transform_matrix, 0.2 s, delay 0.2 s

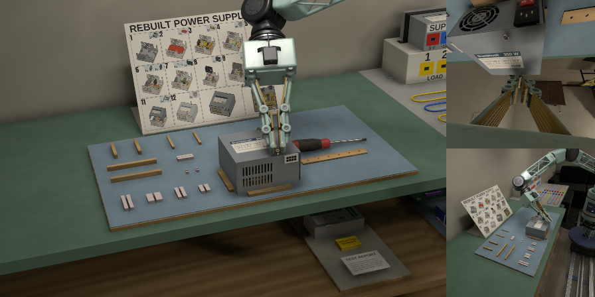R 992 89 127, -20 76 -62, -97 -23 3, 8. Base. Camera 803 1435 816, 20 -86 -46, -98 -21 -3
matrix: 0.118 -0.972 -0.201 0.992 -0.606 -0.231 0.761 0.089 -0.786 0.032 -0.617 0.127; gripper: 0.008
base: 0.000 0.000 0.000

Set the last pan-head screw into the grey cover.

matrix: 0.085 -0.971 -0.224 0.993 -0.462 -0.238 0.855 0.084 -0.883 0.030 -0.469 0.124; gripper: 0.005
